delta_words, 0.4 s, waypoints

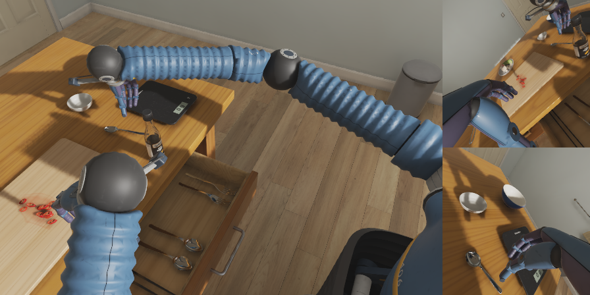R -305 685 784, 0 100 -6, 0 6 100, 28, tips 15 17 145, 23 60 142, 6 60 142, -10 61 137. L -228 574 318, 0 100 0, 89 0 -46, 116, tips 15 27 139, 23 -111 142, 6 -111 142, -10 -112 137. Camera 917, -1 74 67, 100 1 0

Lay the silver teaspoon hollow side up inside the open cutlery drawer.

R left 18 down 18 near 22 cw 7 close 5t500505500i500500499m500500500r500500500 L right 0 tipaway 0
